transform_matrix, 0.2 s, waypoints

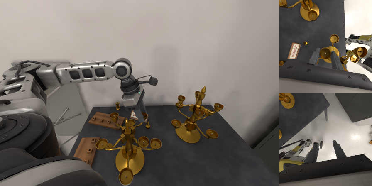R 334 -299 368, 19 7 -98, 34 -94 0, 47. L 356 266 238, 16 -30 -94, -88 -47 0, 36. Base. Head 42 33. Camera 106 60 557, 62 56 -54, 67 -74 0
right matrix: 0.921 0.344 0.185 0.334 0.337 -0.939 0.070 -0.299 0.198 -0.002 -0.980 0.368; gripper: 0.047
left matrix: 0.439 -0.884 0.163 0.356 -0.830 -0.468 -0.302 0.266 0.344 -0.003 -0.939 0.238; gripper: 0.036
base: 0.000 0.000 0.000
head: 0.733 0.573

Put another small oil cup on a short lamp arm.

right matrix: 0.921 0.344 0.185 0.334 0.337 -0.939 0.070 -0.299 0.198 -0.002 -0.980 0.369
left gripper: 0.047
